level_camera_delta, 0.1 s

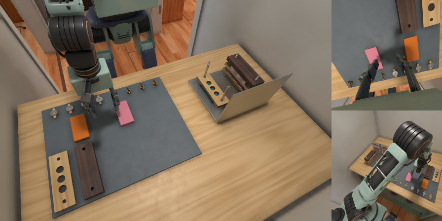R -177 518 329, 0 100 0, -92 0 -40, 61. Base. Camera 605, 4 84 53, 100 -5 0

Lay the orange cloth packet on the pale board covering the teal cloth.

R450502480500500500500 B500500500
